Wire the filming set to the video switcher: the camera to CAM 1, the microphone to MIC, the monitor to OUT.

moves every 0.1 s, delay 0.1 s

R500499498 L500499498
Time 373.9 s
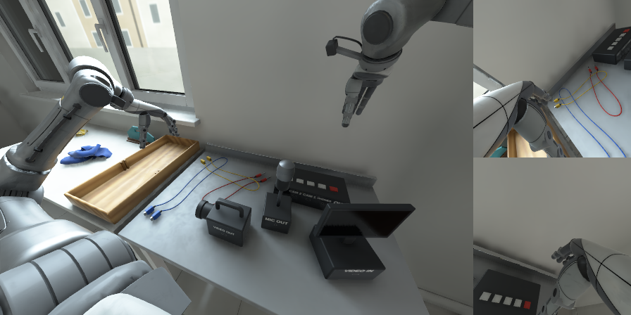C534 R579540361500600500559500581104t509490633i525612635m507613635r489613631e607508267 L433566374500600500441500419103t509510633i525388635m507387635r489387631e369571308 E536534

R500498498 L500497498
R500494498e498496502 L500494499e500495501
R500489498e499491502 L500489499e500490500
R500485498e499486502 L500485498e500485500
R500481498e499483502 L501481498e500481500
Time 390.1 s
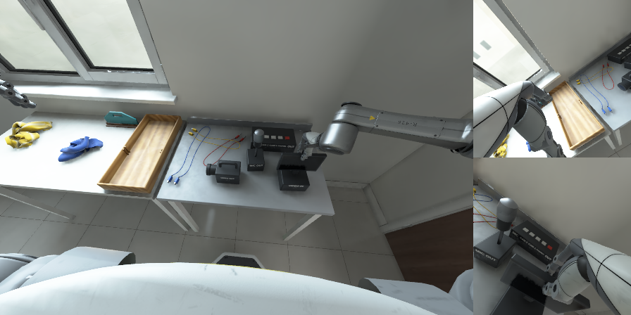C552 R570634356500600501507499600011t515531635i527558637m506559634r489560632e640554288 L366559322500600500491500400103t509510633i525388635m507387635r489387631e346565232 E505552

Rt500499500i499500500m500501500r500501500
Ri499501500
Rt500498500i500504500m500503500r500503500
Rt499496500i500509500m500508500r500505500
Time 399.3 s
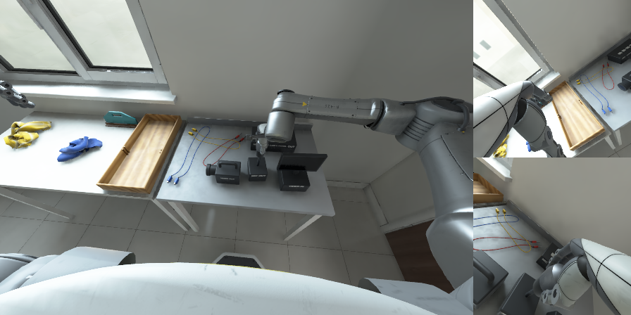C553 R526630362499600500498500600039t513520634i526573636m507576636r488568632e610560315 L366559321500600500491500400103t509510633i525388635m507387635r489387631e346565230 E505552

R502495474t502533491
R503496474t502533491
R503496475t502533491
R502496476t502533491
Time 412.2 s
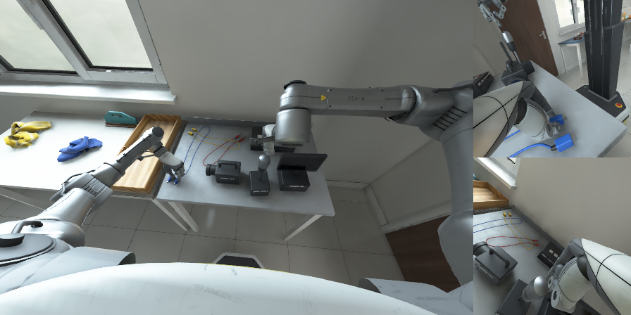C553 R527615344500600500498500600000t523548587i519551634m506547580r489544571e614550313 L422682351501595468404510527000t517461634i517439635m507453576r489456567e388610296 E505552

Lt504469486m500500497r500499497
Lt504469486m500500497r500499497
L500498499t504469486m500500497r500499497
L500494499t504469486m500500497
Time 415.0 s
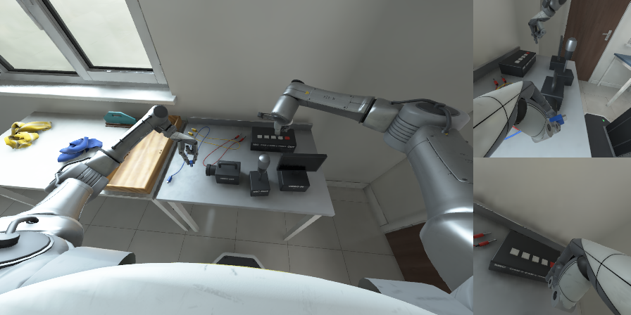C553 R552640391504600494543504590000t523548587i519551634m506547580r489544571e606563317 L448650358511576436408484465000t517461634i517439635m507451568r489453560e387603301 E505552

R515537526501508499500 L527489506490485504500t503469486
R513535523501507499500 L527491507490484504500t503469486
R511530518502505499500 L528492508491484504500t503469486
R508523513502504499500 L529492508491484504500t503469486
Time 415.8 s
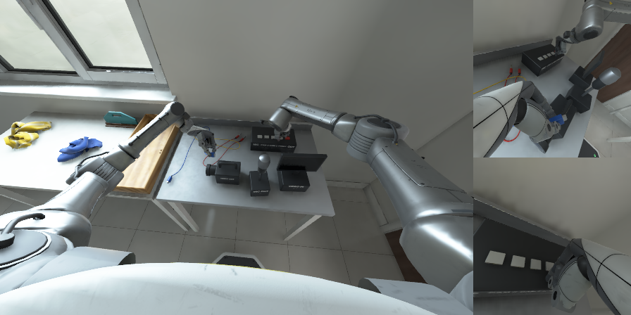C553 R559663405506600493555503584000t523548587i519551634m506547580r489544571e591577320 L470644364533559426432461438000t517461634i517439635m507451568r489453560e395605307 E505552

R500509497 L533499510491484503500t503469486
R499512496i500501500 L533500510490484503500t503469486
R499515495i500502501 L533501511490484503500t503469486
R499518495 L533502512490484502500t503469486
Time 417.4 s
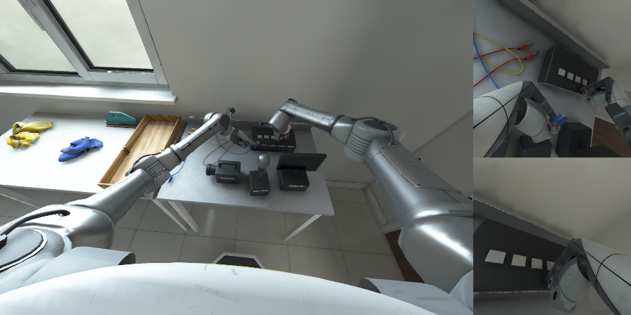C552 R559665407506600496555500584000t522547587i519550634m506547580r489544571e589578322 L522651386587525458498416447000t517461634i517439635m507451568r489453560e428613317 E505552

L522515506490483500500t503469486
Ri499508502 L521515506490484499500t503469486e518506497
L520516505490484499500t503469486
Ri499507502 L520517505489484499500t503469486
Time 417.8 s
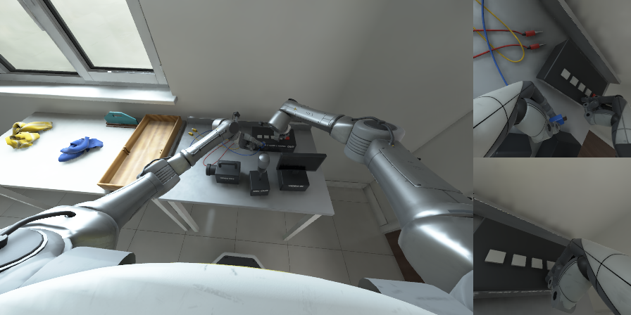C552 R559665406505600496555501584000t522547587i519550634m506547580r489544571e589578322 L532656389595519476508409460000t517461634i517439635m507451568r489453560e436616315 E505552

L520518504489484499500t503469486
L519519505490484499500t503469486
L518520504490484499500t503469486
L517519503491484498500t503469486
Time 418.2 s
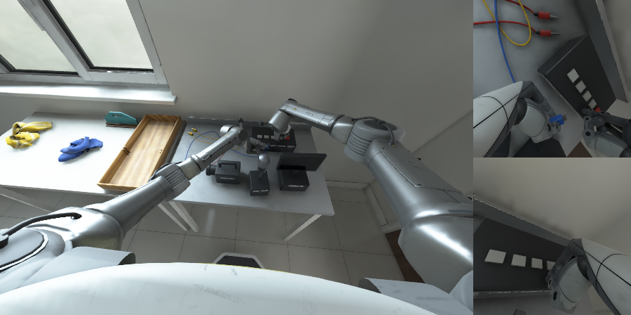C552 R559665406505600496555501584000t522547587i519549634m506547580r489544571e589578322 L540664391599515495514404477000t517461634i517439635m507451568r489453560e444618313 E505552

L515518502492486498500t503469486
Ri499508502 L512516501493489498500t503469486
L507510501495493499500t503469486
Lt503469486
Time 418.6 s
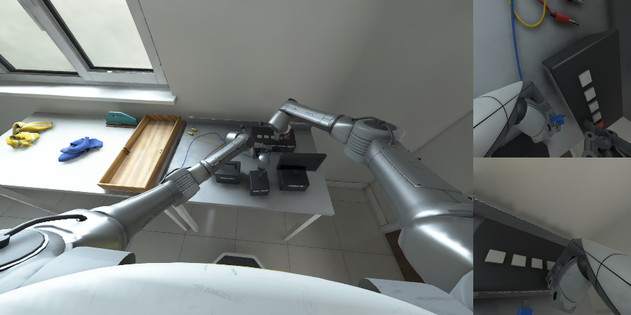C552 R559665406505600496555501584000t522547587i519549633m506547580r489544571e589578322 L545670393599512511513401490000t517461634i517439635m507451568r489453560e453620310 E505552

Ri499509502 Lt503469486
Lt503469486
Ri498510502 Lt503469486
Ri498511503 Lt503469486
L500501501t502469486
Ri498512503 L500502502t502469486
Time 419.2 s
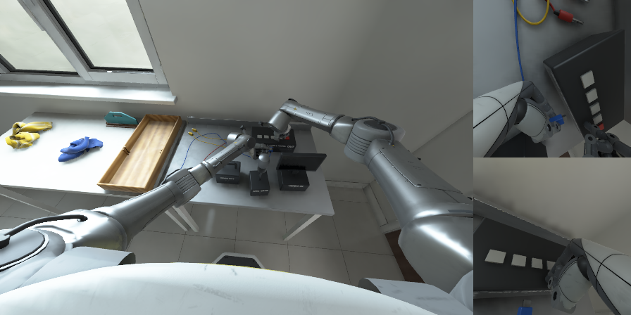C552 R559665406505600496555501584000t522547587i519550634m506547580r489544571e589578322 L546671393598513513514401491000t517461634i517439635m507451568r489453560e454621309 E505552

Ri498512503 Lt502469486
Ri498513503 L500501502t502469486
Ri498514503 Lt502469486
Ri498514503 Lt502469486
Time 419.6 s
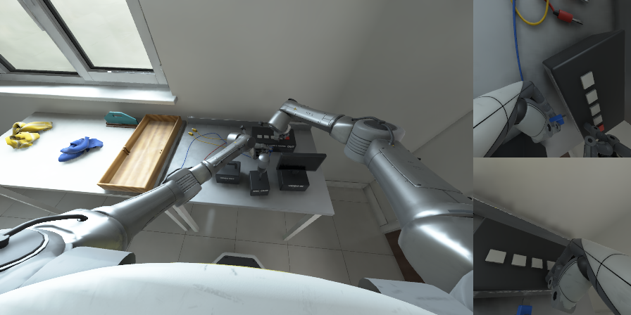C552 R559665406505600496555501584000t522547587i519550634m506547580r489544571e589578322 L546671393598513512514401491000t517461634i517439635m507451568r489453560e454620310 E505552

Ri498515503 Lt502469486
L501502501499499500500t502469486
L504506501498496499500t502469486
L507509501496494499500t502469486
L507510501496494499500t502469486
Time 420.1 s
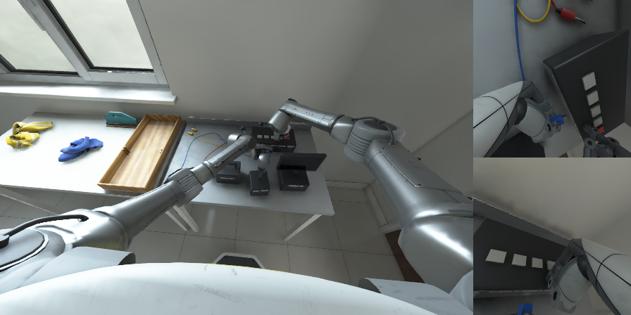C552 R559665406505600496555501584000t522547587i519551634m506547580r489544571e589578322 L547672394598512516513401494000t517461634i517439635m507451568r489453560e455620310 E505552

L506509501497495499500t502469486
L504508501497495499500t502469486
L503507501497496499500t502469486
L503505500498497499500t502469486
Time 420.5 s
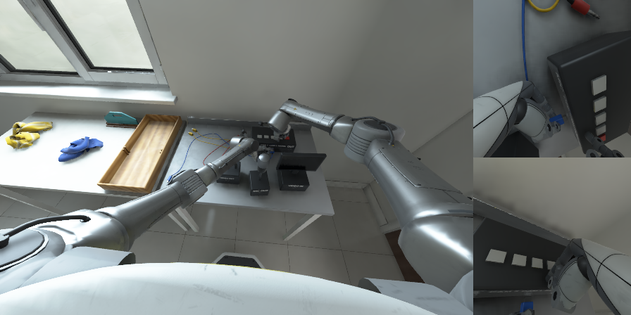C552 R559665406505600496555501584000t522547587i519551634m506547580r489544571e589578322 L549676394597511522512401499000t517461634i517439635m507451568r489453560e459620309 E505552

L503504500499498500500t502469486
Lt502469486
Lt502469486
Lt502469486
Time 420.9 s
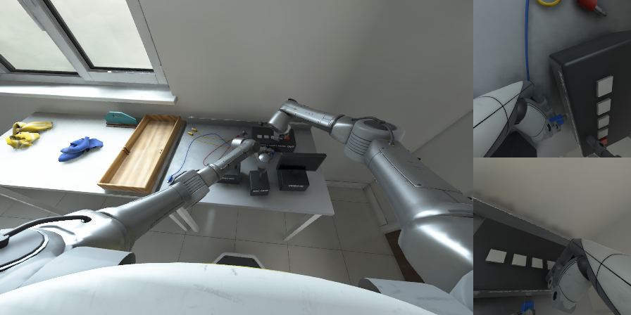C552 R559665406505600496555501584000t522547587i519551634m506547580r489544571e589578322 L550677394596511524511401501000t517461634i517439635m507451568r489453560e461620308 E505552

Lt502469486
L500501501499500499500t502469486
L500501502498500498500t502469486
L500500502498500498500t502469486
L500500503t502469486
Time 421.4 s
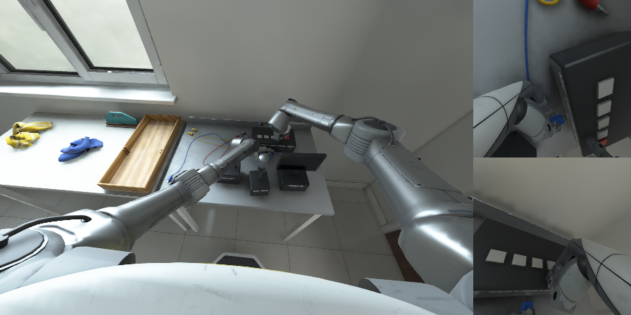C552 R559665406505600496555501584000t522547587i519551634m506547580r489544571e589578322 L550677394597510524510400502000t517461634i517439635m507451568r489453560e461620308 E505552

L500501504t504469486i506530485
L500500505t504469486
L501500505t504469486
L501501506t504469486
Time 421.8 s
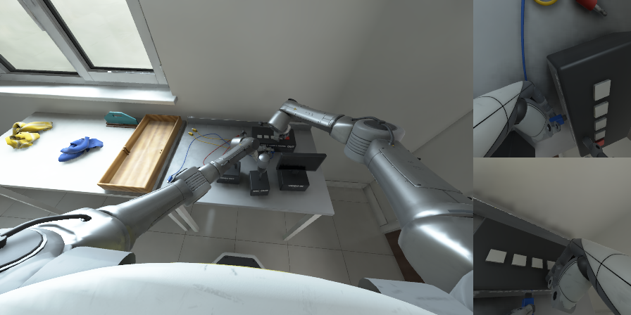C552 R559665406505600496555501584000t522547587i519551634m506547580r489544571e589578322 L550677396597510524509400503000t517461634i517439635m507451568r489453560e462618310 E505552

L501501507t504469486
Ri498515503 L502500508500500500500t504469486e507487511
L502500510t504469486e507485513
L501500512t504468486e510483513
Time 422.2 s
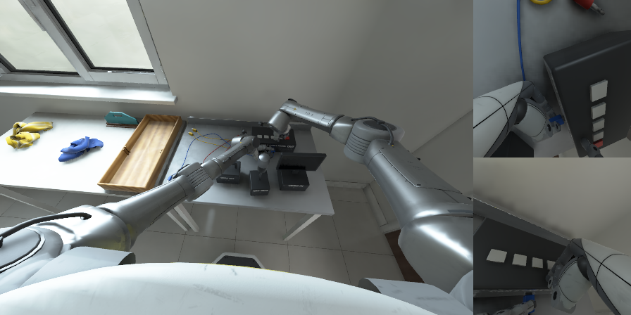C552 R559665407505600496555500584000t522547587i519552634m506547580r489544571e589579323 L551677398597509523509400503000t517461634i517440635m507451568r489453560e465615313 E505552

L501500511t504468486e511483511
Ri498514503 Lt504468486
L501500507t504468486
Lt504468486
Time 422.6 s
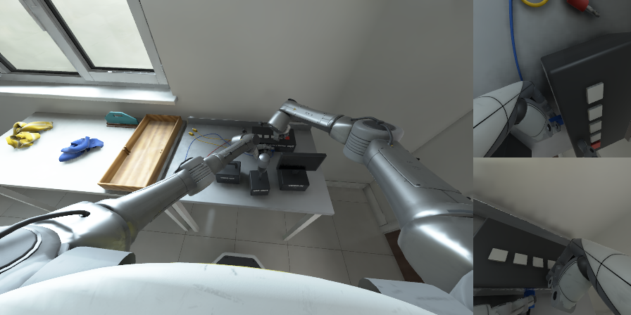C552 R559664407505600496555500584000t523548587i518553635m506547580r489544571e589579323 L551677400597509523509400503000t517461634i517440635m507451568r489453560e467611316 E505552

Lt504468486
Lt504468486
L502501508t504468486
L502501509t504468486
L501500509t504468486
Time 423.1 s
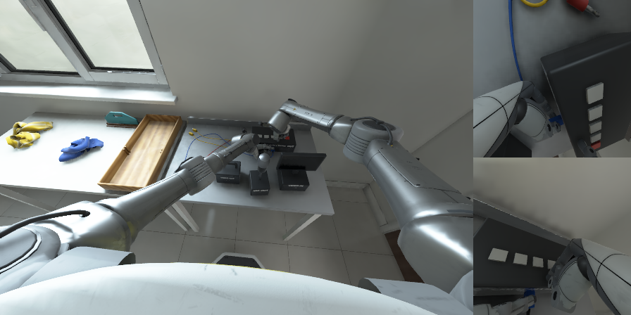C552 R559664407505600496555500584000t523548587i518554635m506547580r489544571e589579323 L551677400597509523509400503000t517462634i517440635m507451568r489453560e468610317 E505552

Lt504467486
Lt504467486
Lt504467486
Ri499509502 L501500506t504467485
L502501508t504467485i506530485
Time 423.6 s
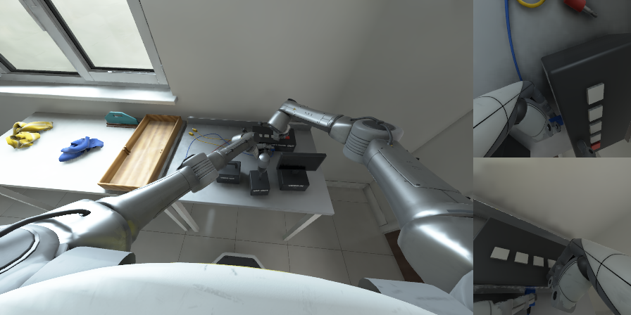C552 R559664408506600497555500584000t523548587i518556636m506547580r489544571e589579323 L551677401597509523509400503000t516462634i517440635m507452567r489453560e470608318 E505552

L502501509t504467485
Ri499507501 L501500508t504467485
Lt504466485
Lt504466485
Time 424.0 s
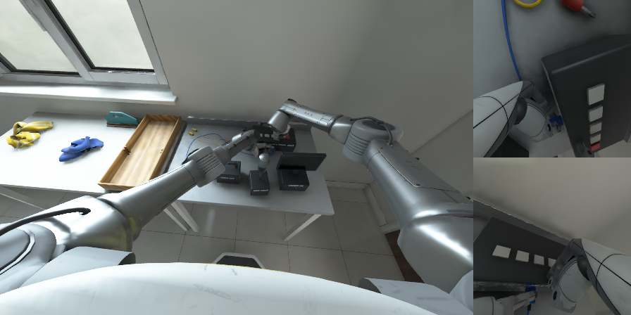C552 R559664408506600497555499584000t523548587i518558636m506547580r489544571e589579323 L551677402597509523509400503000t516462634i518441635m507452567r489453560e475603320 E505552

Ri499505501 Lt504466485
Ri499504500 Lt504466485
Lt504466485
Ri500503500 Lt504466485e489504502
R502520494i500503500 L500500502t504466485
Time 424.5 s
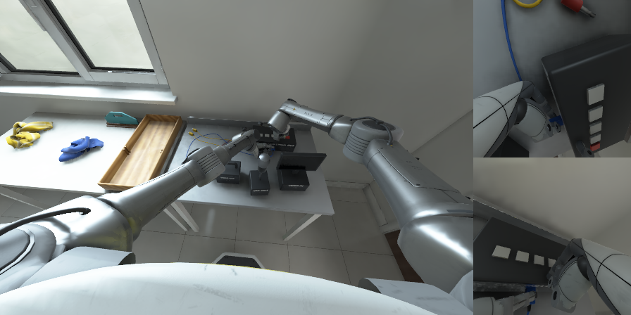C552 R559664408506600497555499584000t523548587i518557636m506547580r489544571e589579323 L551677402597510523509400503000t516462634i518441635m507452567r489453560e475603320 E505552

Ri500502500 L499500500t504466485
L499501499t504466485i506530484e485507499
L500501498t504466485e492501501
Lt504466485e498499501
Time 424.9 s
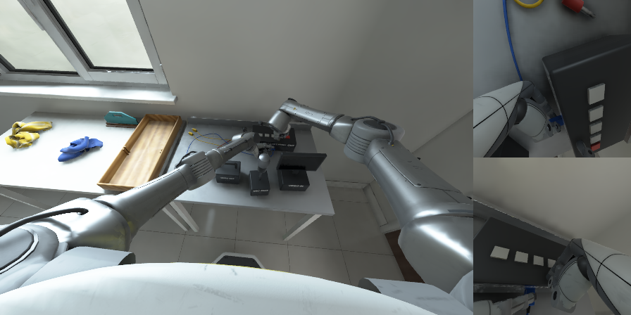C552 R559664407506600497555499584000t523548587i518555635m506547580r489544571e589578322 L551677401597510523509400503000t516462634i518441635m507452567r489453560e467607318 E505552

Lt504466485
Lt504466485
Lt504467486
L500501500t503476491i504521490m500500502r500501502
L500500501t500493497i500504497m500501508r500503507
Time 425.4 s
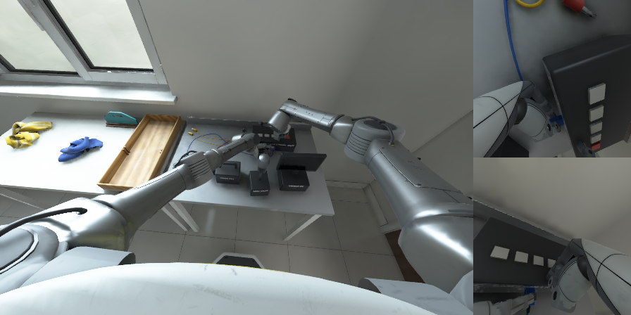C552 R559664407506600497555499584000t523548587i518555635m506547580r489544571e589578322 L551677400597509524509400503000t516462634i518440635m507452567r489453560e465608318 E505552

Lt499505500i499491500m500500508r500501508
R500519493i499503500 Lt499507500i499490501m500501510r500501506
R501514494 L499501500t499507500i499490501m500500507r500501505
R501509494 L497501499i499496500m499500506
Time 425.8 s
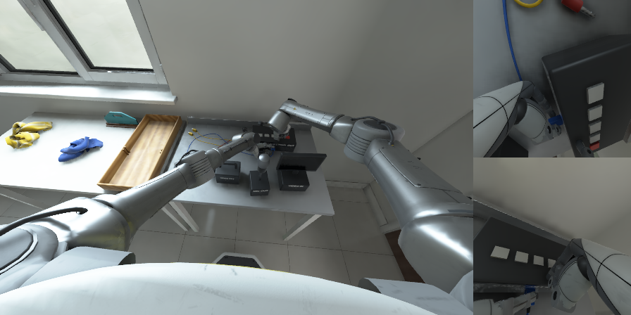C552 R559664407506600497555500584000t523548587i518555635m506547580r489544571e589578322 L551677401597510524509400503008t516467634i517432635m507453578r489456569e466607318 E505552

R502504496 L490500497t500501500i500497500m499499504
R501498497 L482498495t500499500i499496500
R501490498 L477492492
R499482499 L478483489i499497501
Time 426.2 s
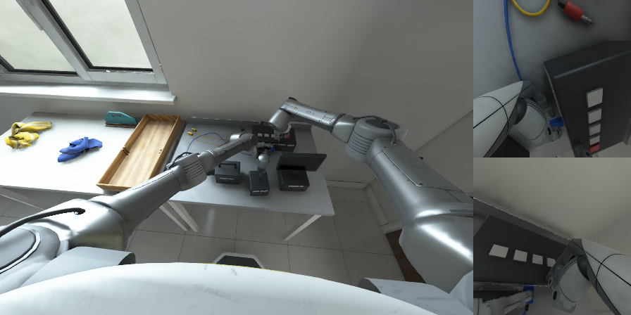C553 R559664405505600494555502584000t523548587i518553635m506547580r489544571e589577320 L547676399596511524510401503011t515469634i516430635m506453582r489457571e459610317 E505552

R499472499i500501500e505491501 L483470487i500500501m500500499
R499469498i500499500 L487463486m500500498
R501479498 L492474489i500502499m500500498
R500492499i500501500 L497489494
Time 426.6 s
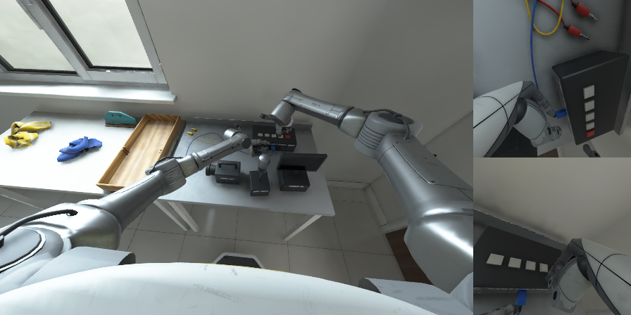C553 R559653405505600494555502584000t523548587i519551634m506547580r489544571e594573320 L541664395596510524510401503011t515469634i516429636m507453581r489457571e441614315 E505552

hold
hold
Ri500499500
Ri500498499
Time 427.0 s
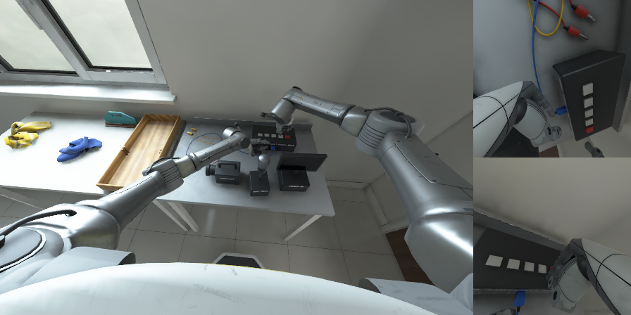C553 R559653405505600494555502584000t523548587i519552634m506547580r489544571e594572320 L540664394597510524509400503011t515469634i516430635m507453581r489457571e439615314 E505552

R498499498i500499500
R498499498 L499498497
R498499498 L499498497
hold
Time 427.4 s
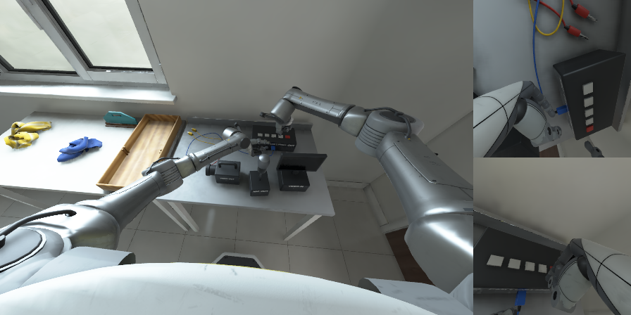C553 R559653405505600494555502584000t523548587i519552634m506547580r489544571e594572321 L540663394597510524509400503011t515469634i516430635m507453581r489457571e439615314 E505552

R499499499 L500499498
hold
L499499498
L494498498503503500500
L488496497506507501500
L482495496509511502500
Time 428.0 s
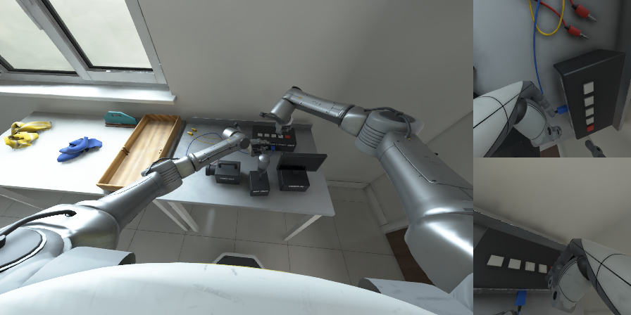C553 R559652405505600494555502584000t523548587i519551634m506547580r489544571e593572321 L540663394597509523509400501011t515469634i516430635m507453581r489457571e437615314 E505552

L479495496511513502500
L477495496512514502500e481490506
L477494495512515502500
L476494495512515503500
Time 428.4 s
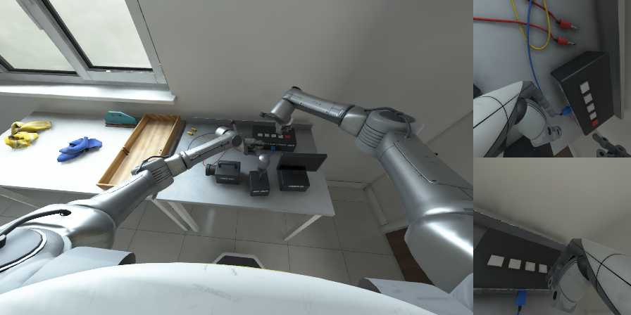C553 R559653405505600494555502584000t523548587i519551634m506547580r489544571e594572321 L532662392599510507511402485011t515469634i516430635m507453581r489457571e430613315 E505552

L477495495512515502500
L477495496512515502500
L477495495512516502500
L476495495512516502500
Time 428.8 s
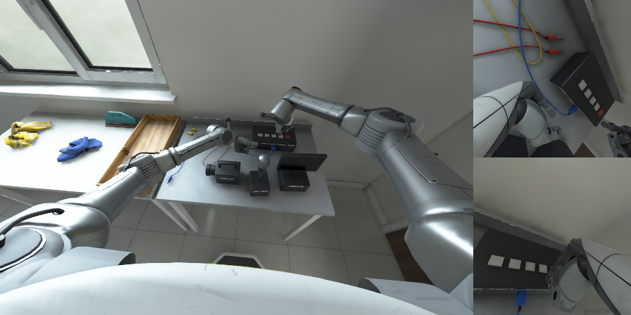C553 R559653405505600494555502584000t523548587i519551634m506547580r489544571e594572321 L523660390598514488509406466011t515469634i516430635m507453581r489457571e422610316 E505552

L476496495512515501500
L477496495512515501500
L476496495512516502500
L476496494512516502500
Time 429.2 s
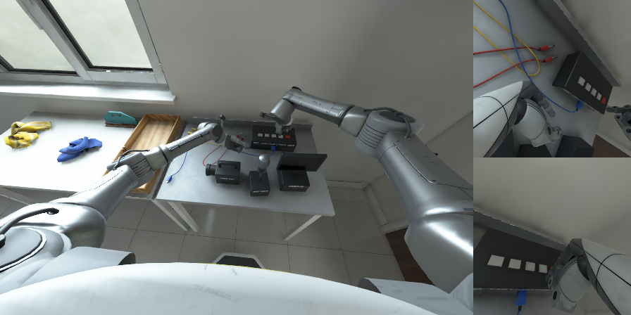C553 R559653405505600494555502584000t523548587i519551634m506547580r489544571e594572321 L513659387593520470502414449011t515469634i516430635m507453581r489457571e415607316 E505552

L475496494511516501500
L475496493511516500500
L475496494511516501500
L474498493511516501500
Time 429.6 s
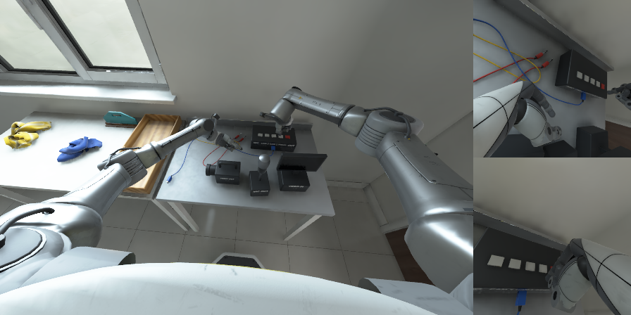C553 R559653405505600494555502584000t523548587i519551634m506547580r489544571e594572321 L502658384584528454491423436011t515469634i516430635m507453581r489457571e410605315 E505552

L474497493511516500500
L473497493511516500500
L473497493511516500500
L472497492511517500500e494492503
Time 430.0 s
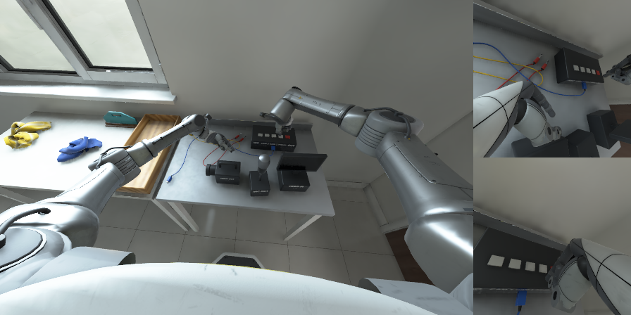C553 R559653405505600494555502584000t523548587i519551634m506547580r489544571e594572320 L491658381572537442476434429011t515469634i516430635m507453581r489457571e406603315 E505552

L471498492511517499500e494492502
L471498492511516499500
L471498492511516499500
L472498491510517499500
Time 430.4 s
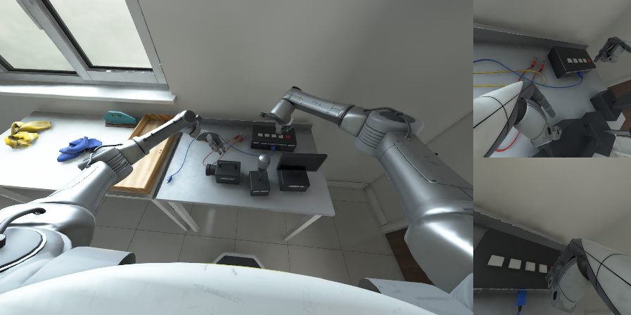C553 R559653405506600494555502584000t523548587i519551634m506547580r489544571e594572320 L479657378558547433459446426011t515469634i516430635m507453581r489457571e401601314 E505552

L472499491510517499500
L472499491510516498500
L472500492510516498500
L473500492510517497500
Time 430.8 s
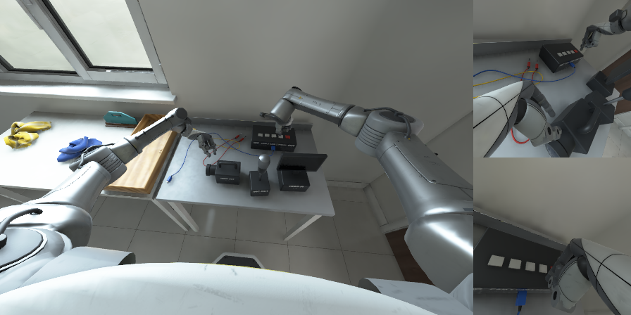C553 R559653405506600494555502584000t523548587i519551634m506547580r489544571e594572320 L466658375543556429441458431011t515469634i516430635m507453581r489457571e397599313 E505552

L474500492510517497500
L474500491510516497500
L475500492510516497500
L475501492510517497500
